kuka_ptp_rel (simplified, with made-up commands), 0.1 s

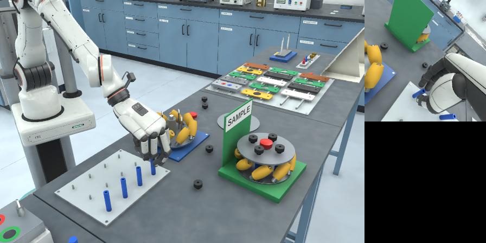R joints -13 20 101 17 29 -44, 684 207 66, 0 0 -100, 86 50 0, 19, tips 21 46 176, 33 86 178, 9 87 178, -14 57 93, -30 55 85. Torso joints 464. Camera 1399 -117 616, -75 45 -48, 53 85 -2

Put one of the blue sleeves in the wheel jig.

GRIP(16.9)
SET_thumb({thumb_x 0.7, thumb_y 1.9, thumb_z 0.0})
SET_index({index_x -0.1, index_y -3.3, index_z -0.2})
SET_middle({middle_x 0.0, middle_y -2.7, middle_z -0.5})
